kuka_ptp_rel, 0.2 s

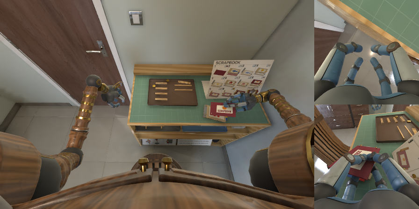R joints 77 60 -99 49 132 -103 18, 518 -513 81, -7 94 -33, 64 -21 -74, 2, tips 0 -10 178, 10 0 178, -1 12 178, -12 1 178. L joints 74 26 -78 107 39 -99 90, 613 280 34, 14 -25 -96, -29 -94 20, 40, tips 0 30 179, 30 0 179, 0 -29 179, -30 0 179. Torso joints 441. Base. Camera 103 -5 849, 50 -1 -87, -3 -100 0

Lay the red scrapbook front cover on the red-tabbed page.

R: PTP_REL {A1 -0.01, A2 -0.40, A3 -0.28, A4 -1.25, A5 -0.35, A6 -0.74, A7 0.00}
R: GRIP(0.3)
L: PTP_REL {A1 -0.03, A2 0.02, A3 0.02, A4 -0.05, A5 0.01, A6 0.03, A7 0.00}
L: GRIP(40.5)
